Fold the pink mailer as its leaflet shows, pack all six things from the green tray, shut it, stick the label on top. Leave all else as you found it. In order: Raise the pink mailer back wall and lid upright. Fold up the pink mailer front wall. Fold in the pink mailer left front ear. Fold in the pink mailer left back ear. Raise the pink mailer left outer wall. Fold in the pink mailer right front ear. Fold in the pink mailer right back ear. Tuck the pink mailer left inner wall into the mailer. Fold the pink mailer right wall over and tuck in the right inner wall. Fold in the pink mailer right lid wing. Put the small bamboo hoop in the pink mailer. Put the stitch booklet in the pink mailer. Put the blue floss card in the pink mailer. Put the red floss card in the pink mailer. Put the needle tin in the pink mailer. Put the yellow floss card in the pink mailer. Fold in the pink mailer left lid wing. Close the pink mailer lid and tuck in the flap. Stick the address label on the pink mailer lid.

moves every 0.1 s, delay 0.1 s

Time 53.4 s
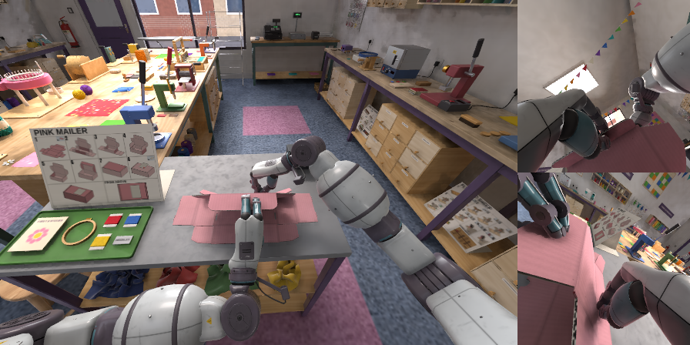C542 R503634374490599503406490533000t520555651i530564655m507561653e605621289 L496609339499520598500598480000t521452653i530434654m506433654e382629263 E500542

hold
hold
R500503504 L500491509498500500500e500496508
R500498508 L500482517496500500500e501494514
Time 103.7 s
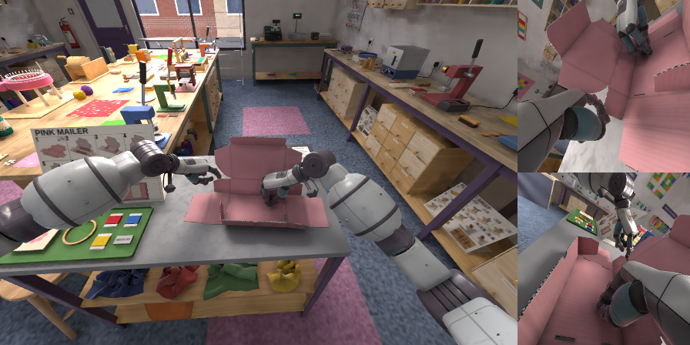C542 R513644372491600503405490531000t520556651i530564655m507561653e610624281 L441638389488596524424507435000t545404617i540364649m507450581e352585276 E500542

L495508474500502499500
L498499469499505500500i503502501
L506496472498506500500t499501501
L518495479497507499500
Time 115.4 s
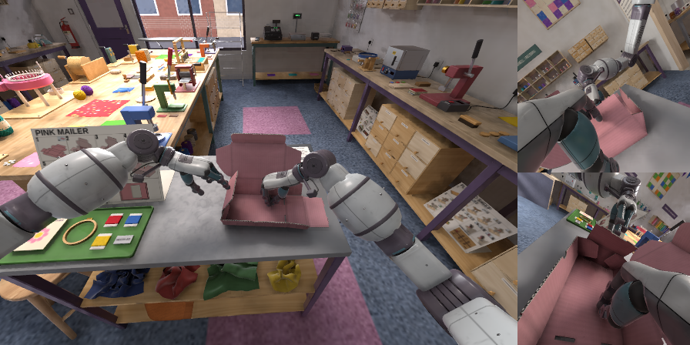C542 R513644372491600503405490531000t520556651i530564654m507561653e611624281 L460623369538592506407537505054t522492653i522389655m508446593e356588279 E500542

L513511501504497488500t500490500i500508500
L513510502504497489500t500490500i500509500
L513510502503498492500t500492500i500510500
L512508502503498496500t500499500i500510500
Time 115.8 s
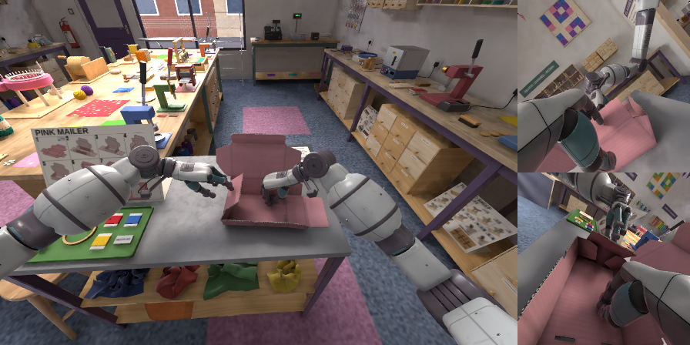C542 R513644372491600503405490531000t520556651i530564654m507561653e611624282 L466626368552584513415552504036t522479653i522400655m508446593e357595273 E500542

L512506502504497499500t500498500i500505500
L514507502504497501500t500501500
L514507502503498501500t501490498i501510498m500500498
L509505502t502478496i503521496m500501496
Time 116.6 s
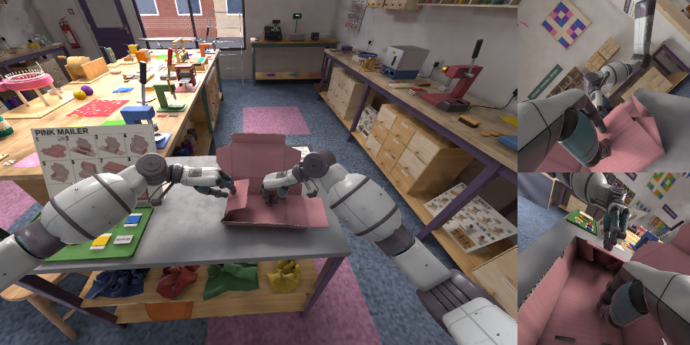C542 R513644372491600503405490531000t520556651i530564654m507561653e611624282 L472627368553582520416553504011t522464651i523419653m508446591e358599271 E500542

Lt499506501i498487501
Lm500500501
hold
Lt500499500i500501500
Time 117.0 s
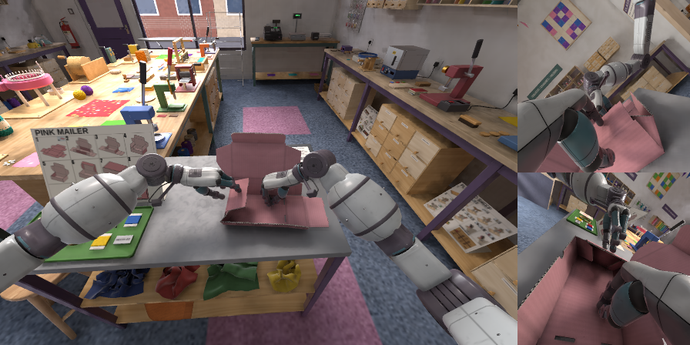C542 R513644372491600503405490531000t520556651i530564654m507561653e611624281 L472627368553582520416553505032t521476653i521401655m508446593e358599271 E500542

L498501504499500502500t500497500i500501500
L489493504498501505500t501493500i501506500
L479485504497502509500t500491500i501510500
L472483505497502511500t500492500i502513500e486470506
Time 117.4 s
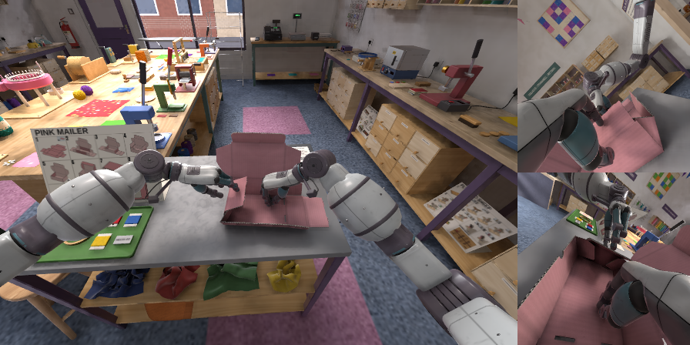C542 R513644372491600503405490531000t520556651i530564654m507561653e610624281 L469625368550585519413550505026t522471653i521404655m508446593e357597272 E500542

L470487505497501512500t500498500i502512500e488471506
L467492506497501512500t500498500i501506500e489475503
L465496506497501512500t500502500e491478502
L462498506497501510500t501492498i501509498m500500498e491481499
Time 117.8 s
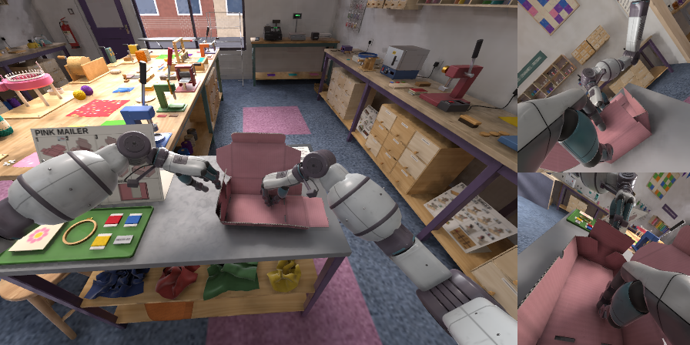C542 R513644372491600503405490531000t520556651i530564654m507561653e610624281 L456619368535592515406535505014t521466653i523417655m508446593e352586273 E500542

R500522499 L462497506498501508500t501482495i502519495m500501496e491484496
R501506499 L469493506t503474492i504525491e492487495
R504488497 L482485505499500502500t499507502i499494502m500499502
R519476490 L507477502t499514504i498485504m500499503
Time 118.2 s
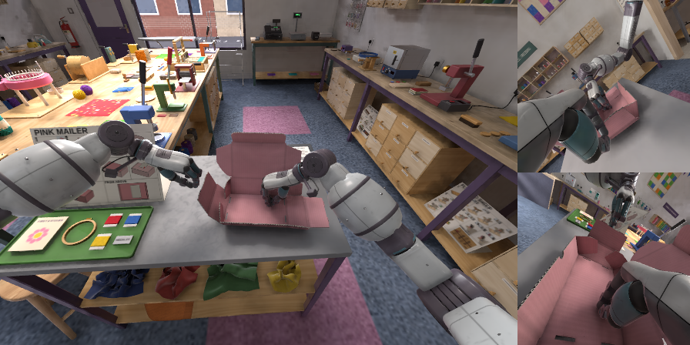C542 R514644370492600502405492531000t520556651i530565655m507561653e611623280 L442616368527595513404527505000t523450649i526434650m508447590e348579271 E500542

R535469481 L529476498500498501500i498486504
R544473473 L538487496499492502500i499495501
R544476472 L536499496497485503500
R542479472 L532506498497482503500
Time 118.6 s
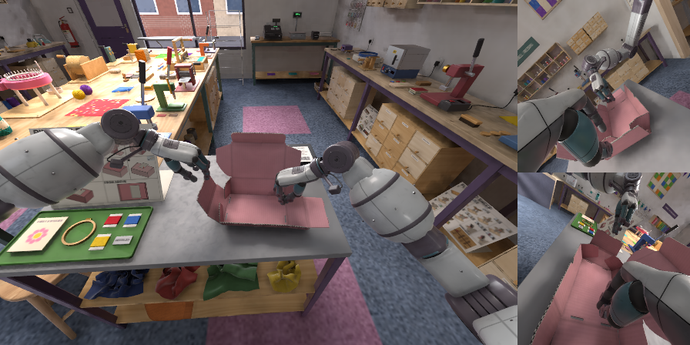C542 R527632363492600503405492531000t520556651i530565655m507561653e621619276 L452609368524596513403524497011t522464653i523420655m508446593e349577274 E500542

R541481470 L531508499497481502500
R540483467499500499500 L531508498497481502500e503497508
R539487463500502499500 L532506497497481503500
R534496458504508497500 L533506497498481503500
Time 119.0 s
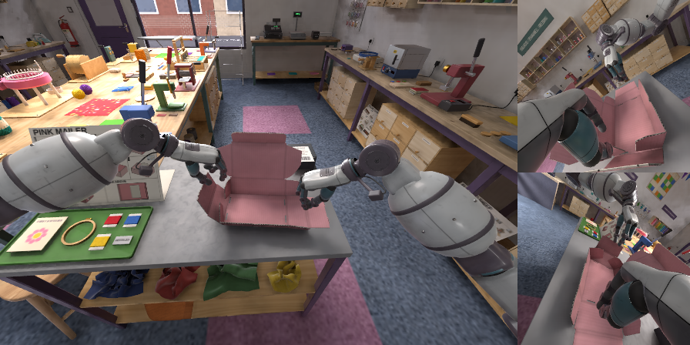C542 R544623350493600504405492531000t520556651i530565655m507561653e638611263 L464611367516598514406519470011t522465653i523420655m509446593e351576277 E500542

R528504454507512495500 L533506498498481503500
R521508455507513494500 L529507498498482503500
R518508459507513495500 L526506498498484503500
R513507470505510496500e524471459 L519505499499488502500
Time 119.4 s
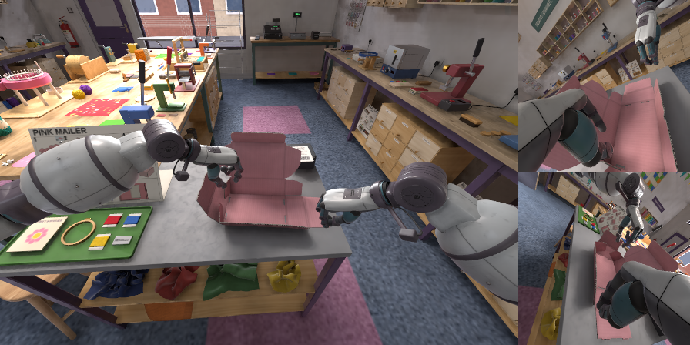C542 R555624333501599514411494546000t520556651i530565655m507561653e653602240 L476613367508599513417514446012t522465653i523420655m509446593e356578284 E500542

R506505485 L510503500
R502502497
R499502501500500500500
hold
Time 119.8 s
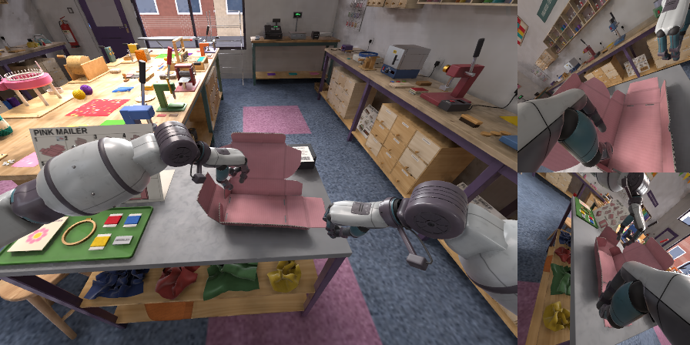C542 R558625327505598517414495551000t520556651i530565655m507561653e659595229 L480614367505599513421512440012t522465653i523420655m509446593e359580287 E500542

R500501499
hold
hold
hold
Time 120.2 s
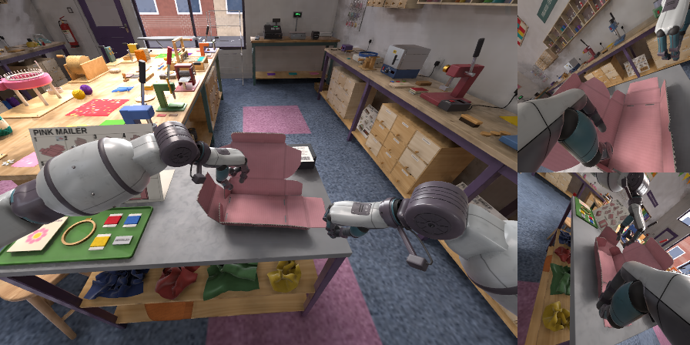C542 R558625327505598518414495552000t520556651i530565655m507561653e659595229 L480614367505599513421512440012t522465653i523420655m509446593e359580287 E500542

L500500499
R500502500 L500499497
L500499497
hold
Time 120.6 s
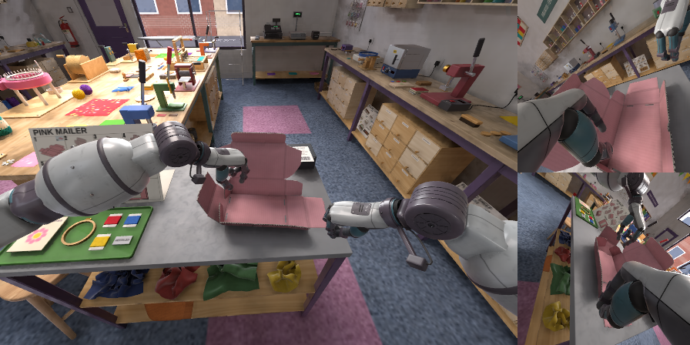C542 R558626327505598518414495552000t520556651i530565655m507561653e659595229 L480613366505599513421512440012t522465653i523420655m509446593e359580287 E500542

hold
hold
L506519500t499497500i500503500
L513536500t499496500i500504500
L513542499t500496500i501504500
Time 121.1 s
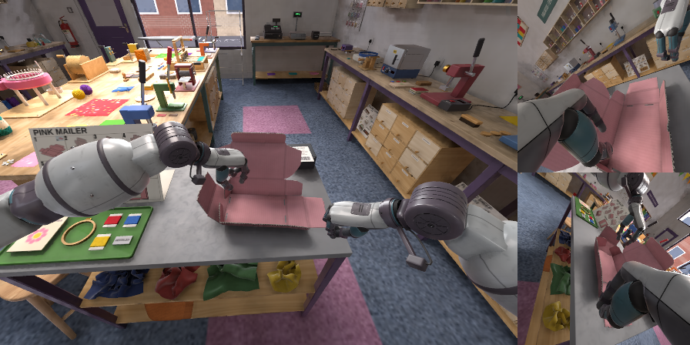C542 R558626327505598518414495552000t520556651i530565655m507561653e659595229 L481615366505599513421512440011t522464653i523420655m509446593e360581287 E500542

L508532500500499500500t500496500i500504500
L504528500t500496500i500504500e503510497
L503527499i500504500
R500500500 L503527499t500496500i501505500
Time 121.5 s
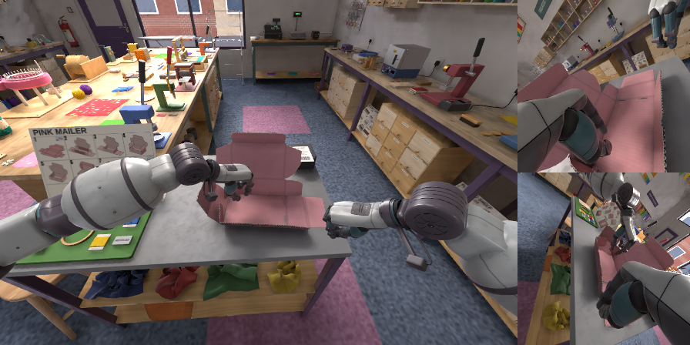C542 R558626327505598518414495552000t520556651i530565655m507561653e659595229 L485630366505599513421512439003t521459653i524425655m509446593e363588286 E500542

L503526500t500496500i501505500
L502523500t500496500i501505500
L501519500t500496500i500505500
L500511500t500496500i500504500
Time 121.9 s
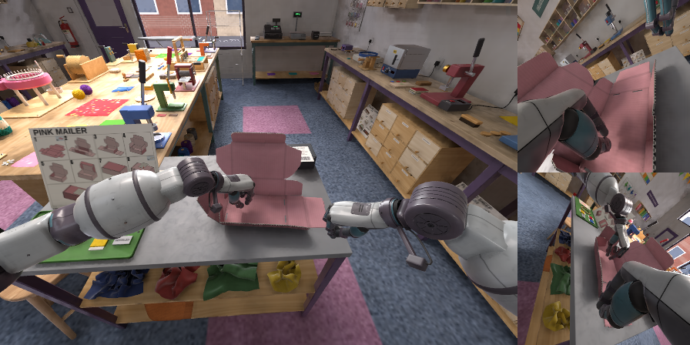C542 R558626327505598518414495552000t520556651i530565655m507561653e659595229 L486640366505599513421512440000t521454653i525431655m508446593e365593285 E500542

Lt500496500
Lt500499500
Lt501492497i502510497m500500499
L500501500t502480492i504522491m500500496
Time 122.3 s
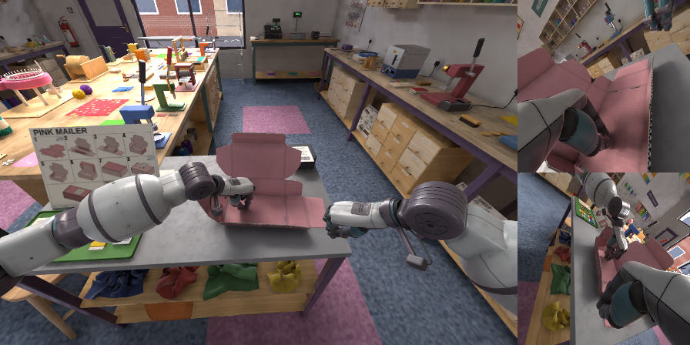C542 R558626327505598518414495552000t520556651i530565655m507561653e659595229 L486643366505599513421512440000t521451653i525434655m508446593e365594284 E500542

L500503500t504469486i506532484
L500506500t504468485i506533483m500500496
L500508500m500500496
L500511500i506532484m500500496
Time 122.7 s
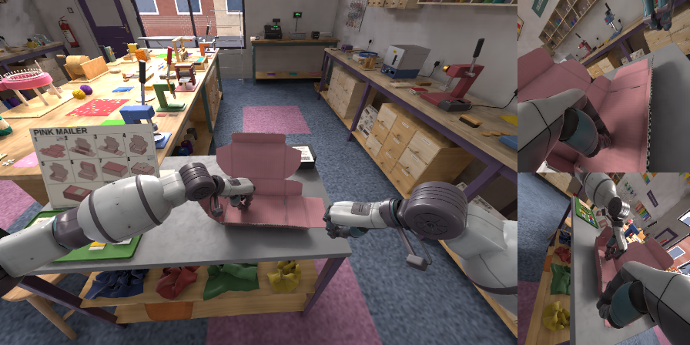C542 R558626327505598518414495552000t520556651i530565655m507561653e659595230 L486644366505599513421512440000t521449652i526437655m509446588e365594285 E500542

L500514501t505470486m500500496
L500516501m500500496
L500519501m500500496
L500520502m500500496
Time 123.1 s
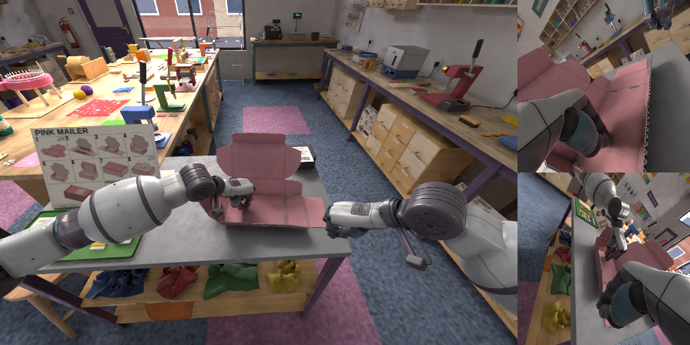C542 R558626327505598518414495552000t520556651i530565655m507561653e659595230 L486644366505599513421512440000t520448652i525436655m509446582e365595285 E500542

Lt506471487m500499497
Lt506471487
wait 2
Rt507521491i500489495m500495497
Rt527530486i502522504m499506504
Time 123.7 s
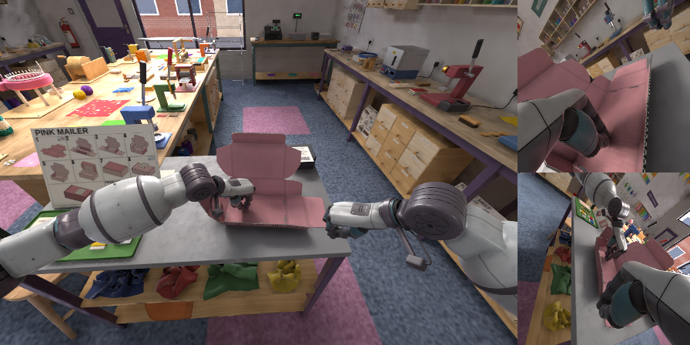C542 R558626327505598518414495552000t520556651i530565655m507561653e659595230 L486644366505599513421512440000t519448651i525436655m509445579e365595285 E500542

Rt545540477i504565498m498558510
Rt552548464i508597472m498604491
Rt531542458i505582462m501603474
Rt508535461m502564468
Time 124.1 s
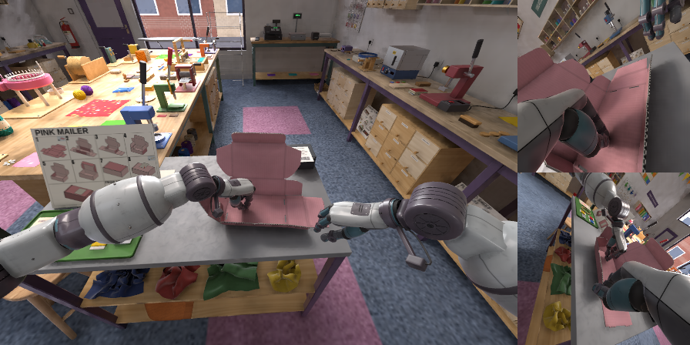C542 R558626327505598518414495552013t565593630i535631653m504621663e659595230 L486644366505599513421512440000t519448651i525436655m509445579e365595285 E500542

Rt502520474m502526479
Ri500501498m501507493
Rt499496505i501490509m500470518
Rt494485518i502477519m500402518
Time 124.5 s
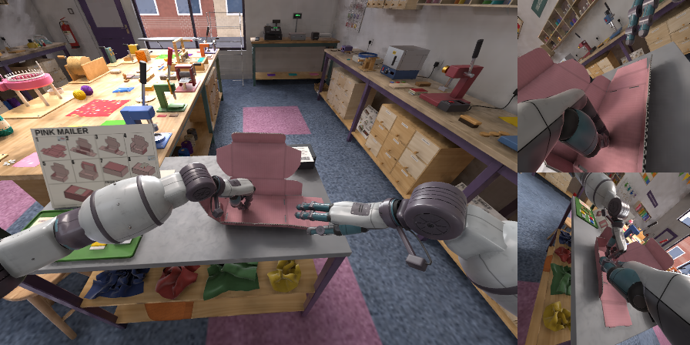C542 R558626327505598518414495552034t577626591i538675622m506685631e659595230 L486644366505599513421512440000t519448651i525436655m509445579e365595285 E500542

Rt482477523i502471522m501373469
Rt472479517i502478515m502408428
Rt477485509
Rt487493502i500490504m500497473
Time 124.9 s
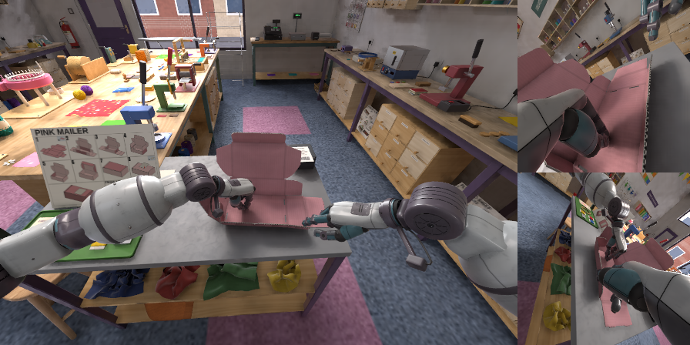C542 R558626327505598518414495552000t558605615i540646645m507553609e659595230 L486644366505599513421512440000t519448652i525436655m509445579e365595285 E500542

Rt495497500m500501493
Rt499497501
R499513505499496500500t500497500 L500521502
R498533507500490500500t500498500 L500522502
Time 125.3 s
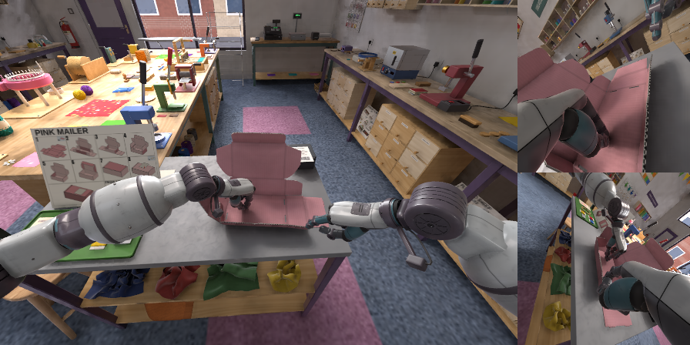C542 R558626327505598518414495552000t545598617i540636649m508550581e659595230 L486644366505599513421512440000t519448652i525436655m509445579e365595285 E500542

R497545511500489500500 L500523503
R498544515500492501500
R502529523499494501500
R506510532498494501500
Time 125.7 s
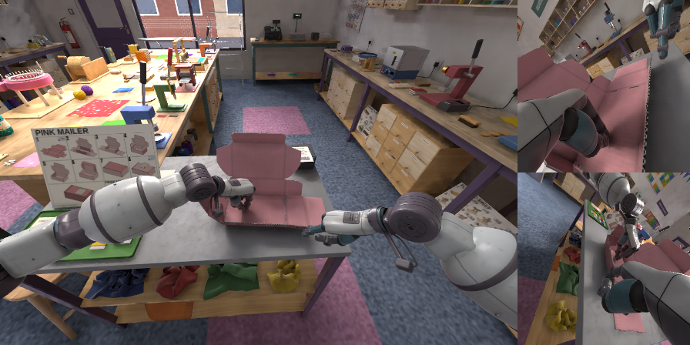C542 R557640330502598519409495540000t545596617i540636649m508550580e656600231 L486644367505599514421512440000t519447651i525436655m509445579e365595286 E500542

R504495541497493500500
R496491545496489501500i500499501
R485493545495486501500
R476496540494484501500i500501500
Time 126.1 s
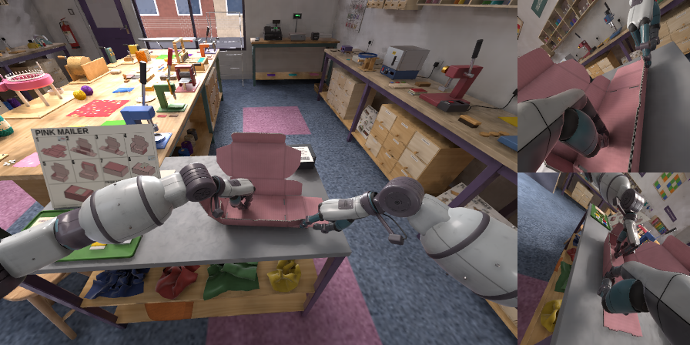C542 R558641344499599515405495529000t545596617i540635650m508550580e651605244 L486644367505599514421512440000t519447651i525436655m509445579e365595286 E500542

R468499533494484501500
R463502524494484501500i499503499
R463507513494484500500i499504499
R465512503494485500500
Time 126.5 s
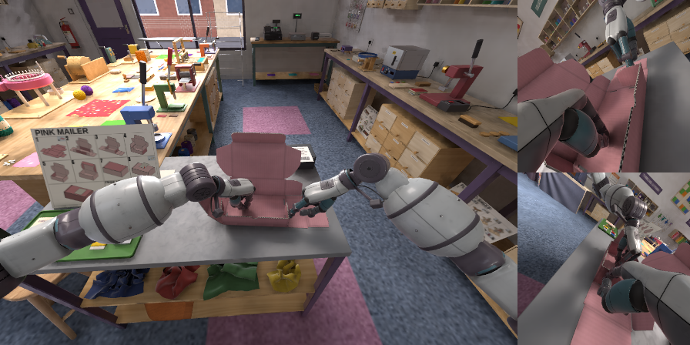C542 R546639356495600507400495507000t545596617i540634651m508550580e637611266 L486644366505599513421512440000t519447651i525436655m509445579e365595286 E500542

R474512498495488500500i501504498
R487508499
R506500504501502500500
R525494507503511500500
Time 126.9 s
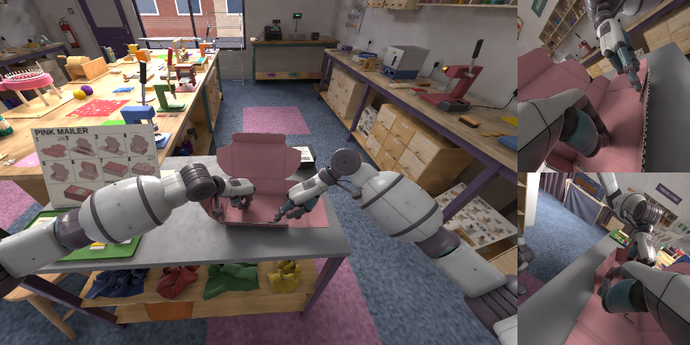C542 R535642355495600500401495490000t545596617i539637649m508550580e628614275 L486644366505599513421512440000t519447651i525436655m509445579e366595286 E500542

R539491507504514500500i501500500
R544494504503512500500i501499501
R537496504503512500500i500498501
R526496508502516499500
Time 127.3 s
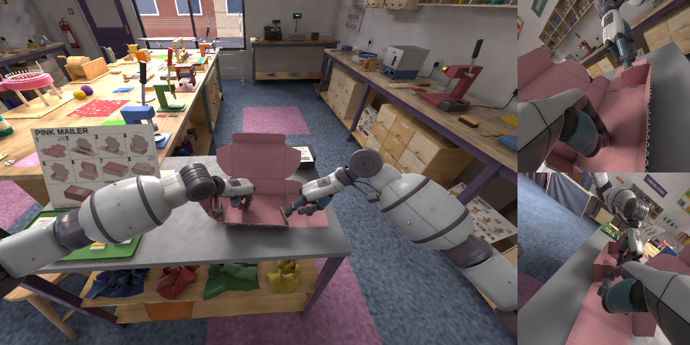C542 R548639357495600506400495506000t545596617i541638649m508550580e637611266 L486644367505599513421512440000t519447651i525436655m509445579e365595286 E500542

R517495511502519499500
R514495512502520499500
R513494512503520499500
R511494513503519499500
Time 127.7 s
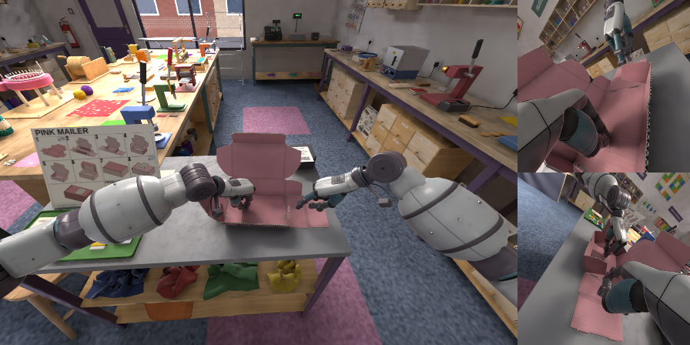C542 R557636359498599510405495530000t545596617i540636650m508550580e644607259 L486644366505599513421512440000t519447651i525436655m509445579e365595286 E500542

R508489523502515499500
R506483539
R504483540501502500500 L500523503
R502492524
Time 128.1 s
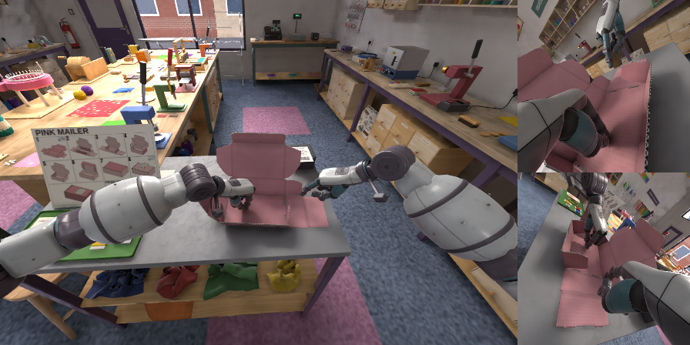C542 R561630368501599513413495549000t545596617i540636650m508550580e643607261 L486644367505599514421512440000t519447651i525436655m509445579e365595286 E500542

hold
hold
hold
R500503504
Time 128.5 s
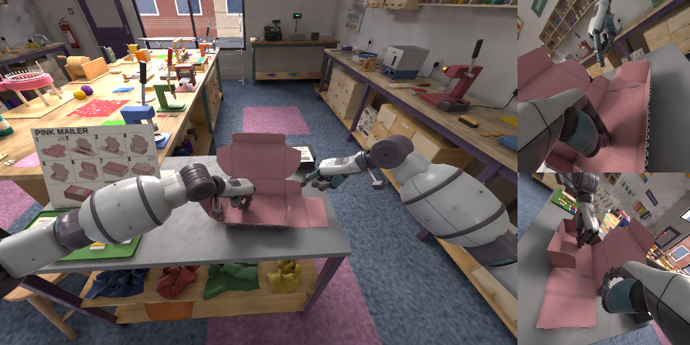C542 R562627373501599514413494549000t545596617i540636650m508550580e642606265 L486644367505599513421512440000t519447651i525436655m509445579e365595286 E500542

R500503505
R500504506
R500505507
R500505506
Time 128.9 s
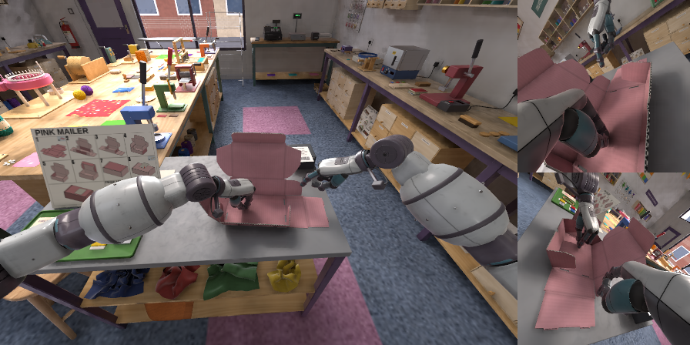C542 R562627373501599514413494549000t545596617i540636650m508550580e642606265 L486644366505599514421512440000t519447651i525436655m509445579e365595286 E500542

R500504505
hold
hold
R503506526
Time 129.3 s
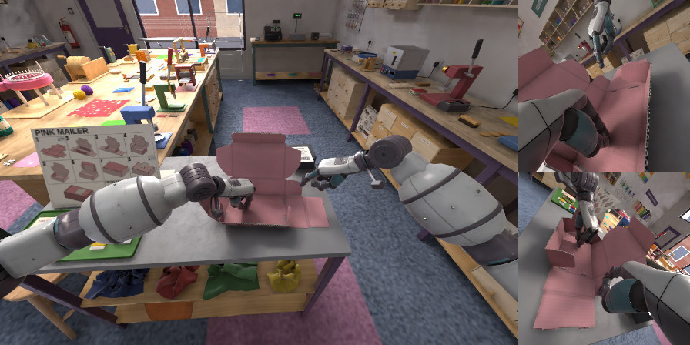C542 R562628374501599514413494549000t545596617i540636650m508550580e641606265 L486644366505599514421512440000t519447651i525436655m509445579e365595286 E500542

R504511546
R501521551499500500500
R497531539 L500524503
R493538516
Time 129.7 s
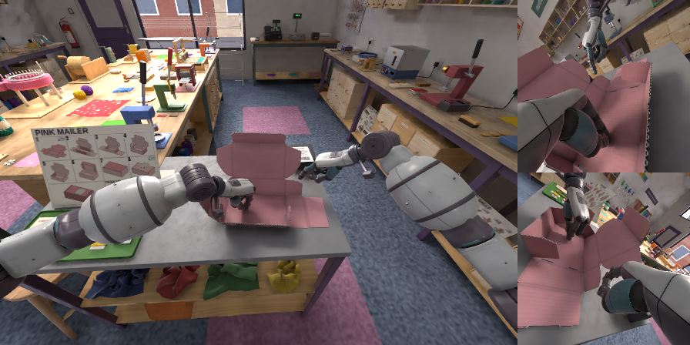C542 R562633389501599513413495549000t545596617i540636650m508550580e635608274 L486644366505599513421512440000t519447651i525436655m509445579e365595285 E500542

R491538496
R496524479 L500523503
R500507471
R497495467501501499500
